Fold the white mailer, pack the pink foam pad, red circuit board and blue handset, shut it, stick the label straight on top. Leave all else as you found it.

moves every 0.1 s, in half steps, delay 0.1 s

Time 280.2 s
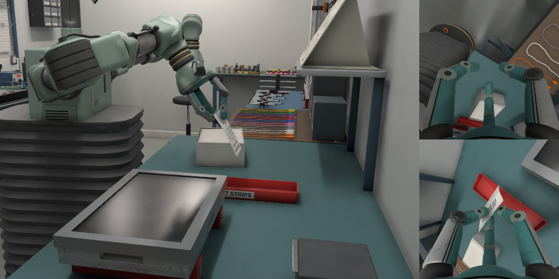C514 R508549515556582487420558515001t500491646i508504645m495504646e435514463 L484552684500600500563500578042t500529647i525486647m475485647e441518734

R509502640500492500500e602466580 L531502463500532500500
R509500638500492500500 L564506428500562500500
R511500638500490500500 L585508405500582500500
R510502636500490500500 L591508399500586500500
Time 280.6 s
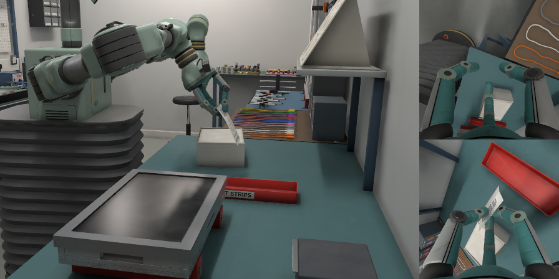C514 R510549542557582490419558510001t500491646i508504645m495504646e454508479 L492553676500600500581500559042t500529647i525486647m475485647e448516729

R509502638500492500500 L591506399499588498500
R507500639500492500500 L588506400499588498500
R507500639500490500500 L588506402499588498500
R508500637500490500500 L589508402499586498500
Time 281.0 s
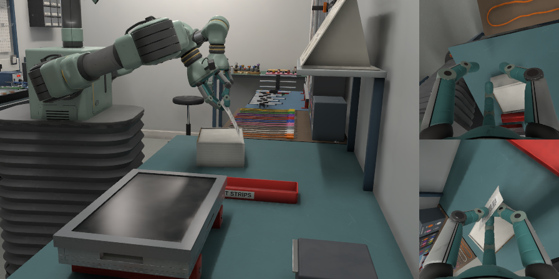C514 R512550569557582492418557505001t500491646i508504645m495504646e470503501 L510555657499600500600501505042t500529647i525486647m475485647e466512714

R509502638500490500500 L590508400499586498500
R508502629500492500500 L585506405499582498500
R503500586 L555504436501556498500
R500498537 L523498471
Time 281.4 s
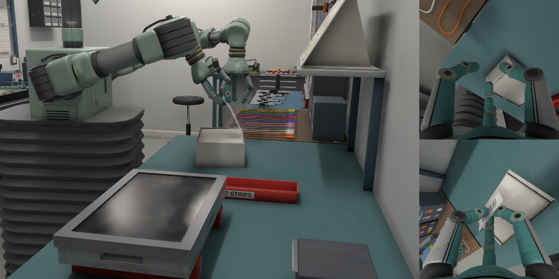C514 R513551592557582495418557500001t500491646i508504645m495504646e479501525 L525556641499600500590501457042t500529647i525486647m475485647e480509694

R497496503502498499500
hold
hold
hold
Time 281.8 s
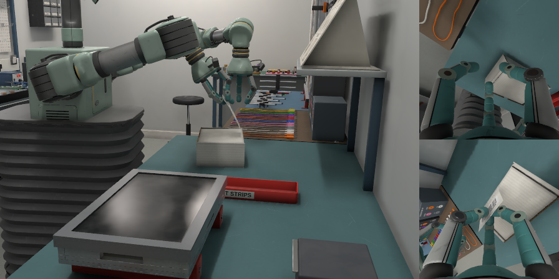C514 R513551597557582496418557500001t500491646i508504645m495504646e480502529 L528556637500600500585500447042t500529647i525486647m475485647e482508689

hold
R501498496
R499498496
L497496497
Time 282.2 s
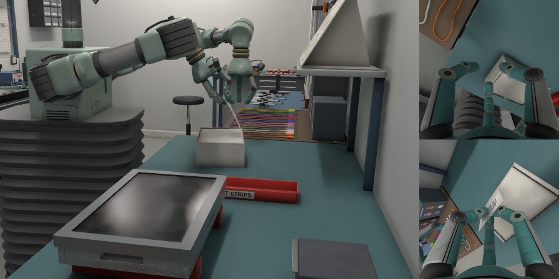C514 R514551597557582496418557500001t500491646i508504645m495504646e480502529 L528557638500600500585500447042t500529647i525486647m475485647e482508690

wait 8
R496496499
hold
hold
hold
R495518503500502500500
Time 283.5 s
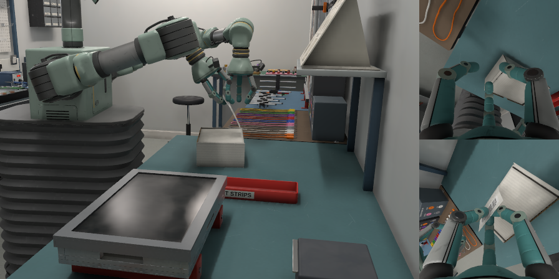C514 R514551597557582496418557500001t500491646i508504645m495504646e480502529 L528557637500600500585500447042t500529647i525486647m475485647e482508689

R496538505
R499542504500502500500
R500530500
R488518499
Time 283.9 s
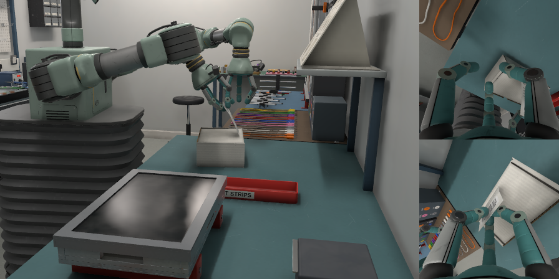C514 R514557598557582496418557500001t500491646i508504645m495504646e481505530 L528557637500600500585500447042t500529647i525486647m475485647e482508689

R473512499
R469512500
R471516500 L496498493
R475520499e501500504 L492508460
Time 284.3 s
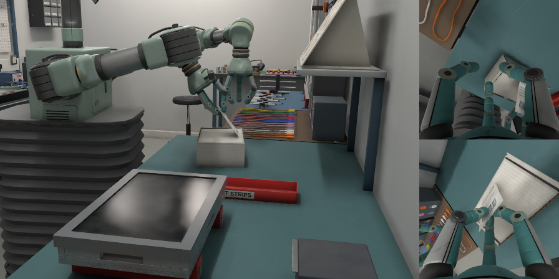C514 R510560598557582496418557501001t500491646i508505645m495504646e481507531 L528556637500600500585500447042t500529647i525486647m475485647e482508689

R477522500e501498504 L490518425
R480522498 L486526401500502500500
R482526497 L486526394
R484528498 L486526394
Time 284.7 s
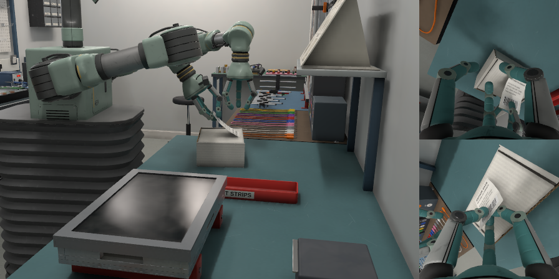C514 R506565598557582496418557501001t500491646i508505645m495504646e482506532 L527560624500600500585500447042t500529647i525486647m475485647e485510682

R485526500e503510505 L487524397
R485526500e502506509 L485524396
R487526501e502506507 L485526398
R490524499e503512503 L483532420
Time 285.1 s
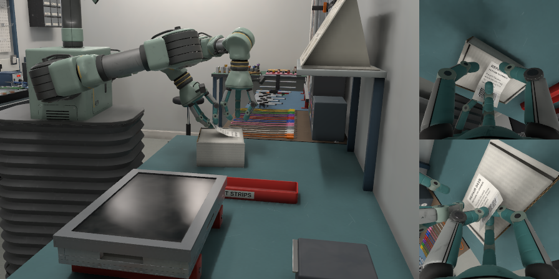C514 R504571598557582496418557501001t500491646i508505645m495504646e482508533 L525566604500600500585500447042t500529647i525486647m475485647e490513667

R492522500 L480542451
L480544474
R498504501 L483540485
L490534493
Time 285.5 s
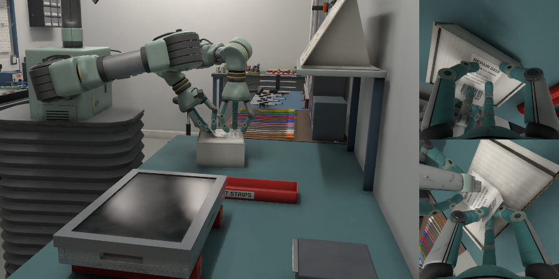C514 R503575598557582496418557501001t500491646i508505645m495504646e483510534 L522574594500600500585500447042t500529647i525486647m475485647e492519658

R498498499 L494528498
L498520501
L498520501m499500501
Lm498500501
